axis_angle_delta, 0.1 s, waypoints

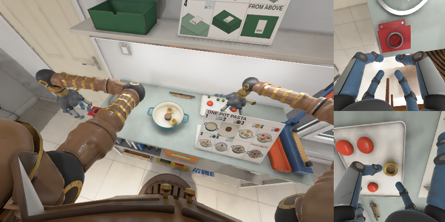R 716 -368 81, 8 5 -100, -59 81 0, 63, tips 0 -41 179, 146 0 158, 0 41 179, -146 0 158. L 475 648 171, 0 0 -100, 50 -87 0, 54, tips 0 37 179, 36 0 179, 0 -36 179, -36 0 179. Base. Camera 110 10 818, 58 9 -81, 15 -99 0

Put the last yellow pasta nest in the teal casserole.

right position: 0.0 0.3 -4.0; rotation: -0.39 0.92 0.01 2.7; gripper: 6.6; thumb: 0.0 -0.2 0.0; index: 0.0 0.0 0.1; middle: 0.0 0.2 0.0; ring: 0.0 0.0 0.0
left position: 0.0 0.0 0.0; rotation: -0.54 -0.17 -0.82 0.3; gripper: 5.4; thumb: 0.0 0.0 0.0; index: 0.0 0.0 0.0; middle: 0.0 0.0 0.0; ring: 0.0 0.0 0.0
base: 0.0 0.0 0.0
